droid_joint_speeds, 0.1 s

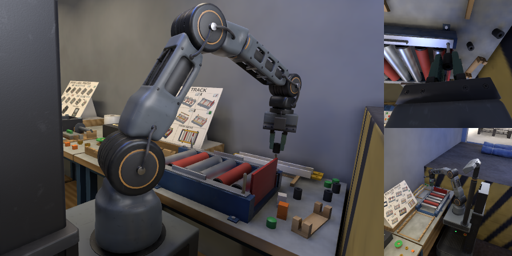R joints 21 21 91 0 67 -36, 501 -167 142, 0 1 -100, 26 -97 -1, 20. Torso joints 434. Base. Camera -223 -362 299, 79 59 -17, 60 -80 6

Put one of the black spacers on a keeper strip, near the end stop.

[0.00, 0.04, 0.04, 0.00, -0.07, 0.00, 1.00, 0.000, 0.000, 0.000, 0.00]
